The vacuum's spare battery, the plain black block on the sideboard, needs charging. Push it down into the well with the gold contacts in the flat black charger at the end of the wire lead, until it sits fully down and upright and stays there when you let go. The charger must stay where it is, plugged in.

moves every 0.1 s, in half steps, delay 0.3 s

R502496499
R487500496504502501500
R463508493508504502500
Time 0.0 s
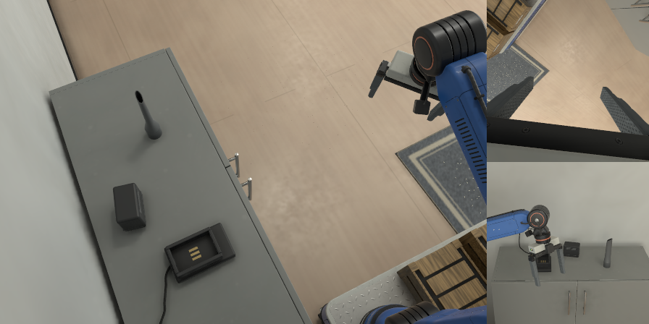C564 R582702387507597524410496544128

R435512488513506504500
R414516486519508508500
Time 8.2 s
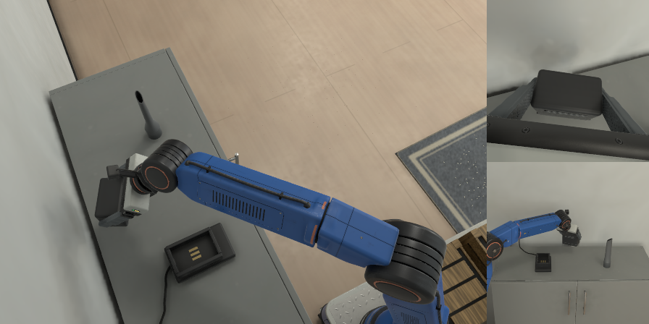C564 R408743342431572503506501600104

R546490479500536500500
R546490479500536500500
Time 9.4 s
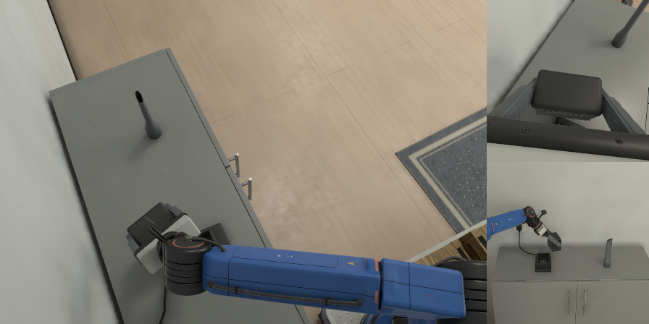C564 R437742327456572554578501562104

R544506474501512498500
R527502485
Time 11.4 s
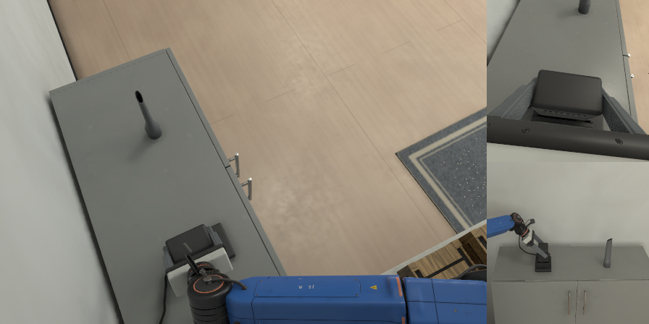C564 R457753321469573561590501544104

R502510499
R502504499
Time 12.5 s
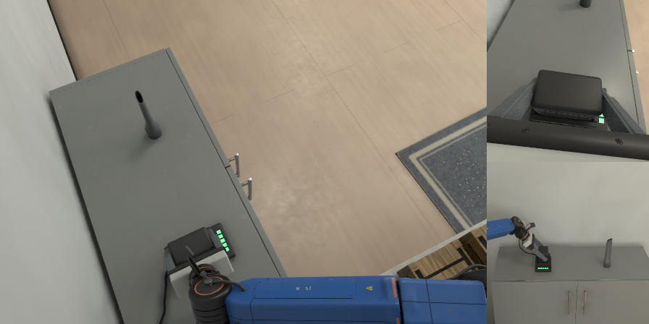C564 R457758321469573561590501544105

R504484495
R507464490
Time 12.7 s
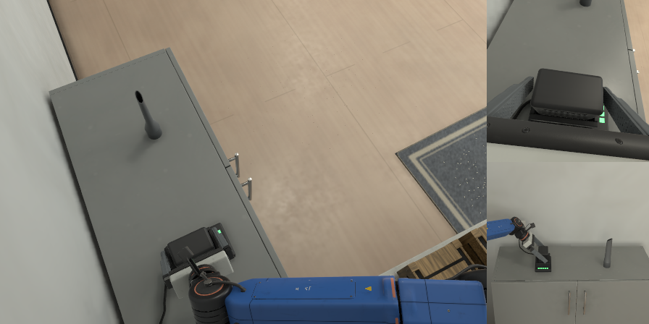C564 R457759321469573561590501544128

R512446481
R516432474
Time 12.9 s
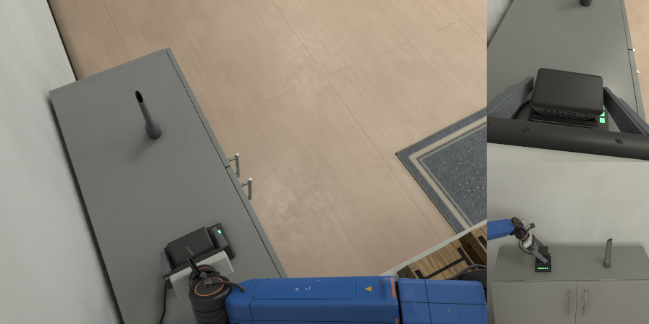C564 R457759321469573561590501544128

R519424466
R521424460
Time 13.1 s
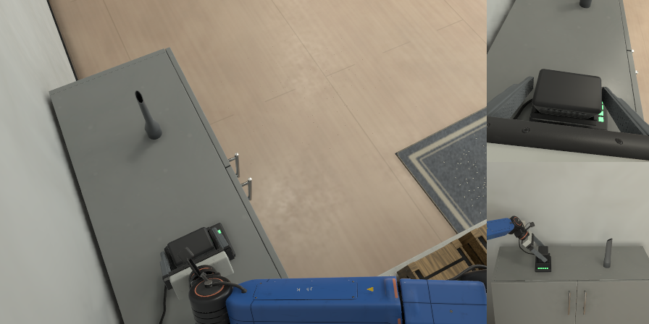C564 R458755319469573561590501544128

R521428460
R519436464
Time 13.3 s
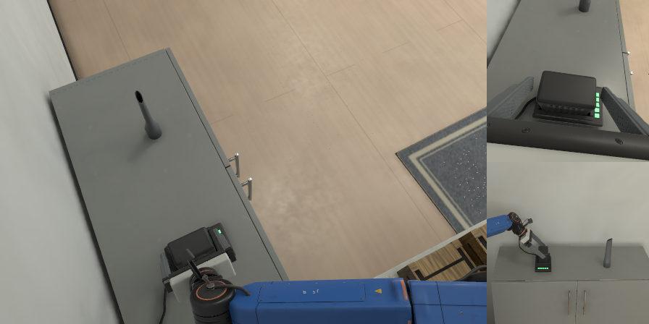C564 R459747316469573561590501544128

R515456473
hold
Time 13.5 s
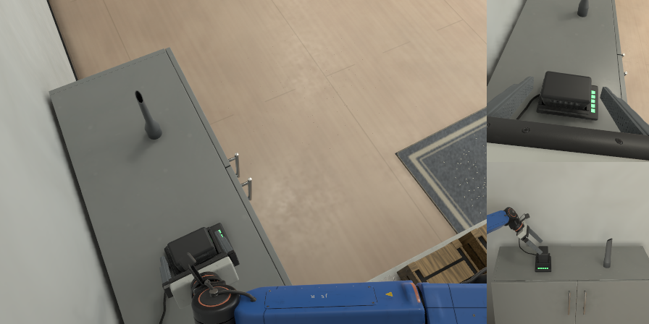C564 R462740312469573561590501544128

hold
R502496501
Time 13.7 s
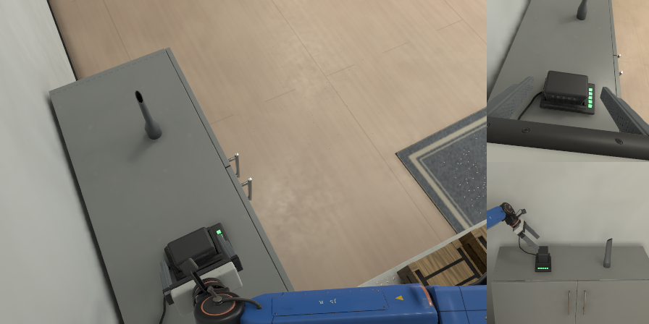C564 R463734308469573561590501544128

hold
hold
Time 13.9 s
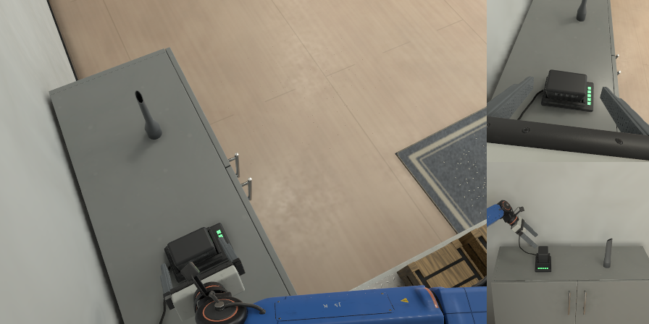C564 R464733307469573561590501544128

hold
hold
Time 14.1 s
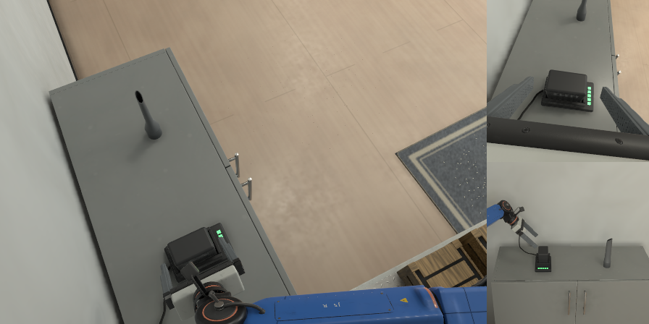C564 R464733307469573561590501544128

hold
hold
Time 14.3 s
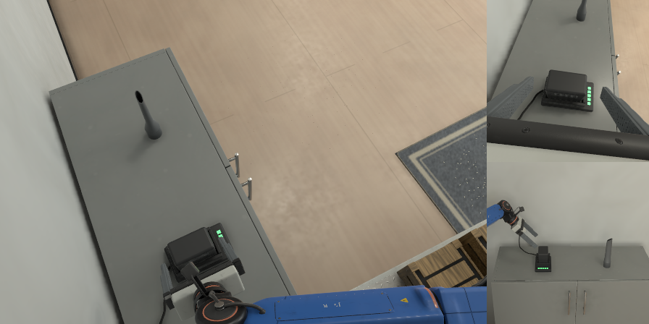C564 R464733307469573561590501544128

hold
hold
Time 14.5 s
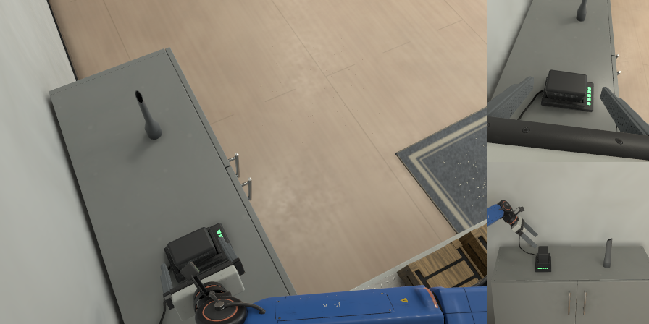C564 R464733307469573561590501544128

hold
hold
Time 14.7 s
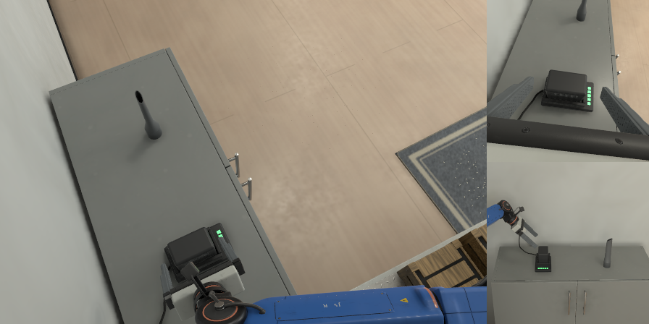C564 R464733307469573561590501544128

done
